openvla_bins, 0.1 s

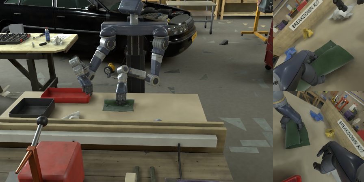R -336 20 1884, 1 91 42, 67 31 -68, 11, tips 15 28 124, 15 65 125, 7 43 74, -10 40 66, -21 40 59. L -124 79 1960, 1 93 38, 8 -38 92, 51, tips 15 -15 125, 21 -80 125, 4 -81 125, -13 -76 122, -28 -77 109. Base. Camera 1744, -1 -90 -43

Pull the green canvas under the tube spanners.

128 128 128 128 128 128 30 128 128 128 128 128 128 128 128 128 128 128 128 128 128 128 128 128 128 128 128 128 127 128 128 128 128 128 128 128 128 128 128 128 128 128 128 128 128 128 128
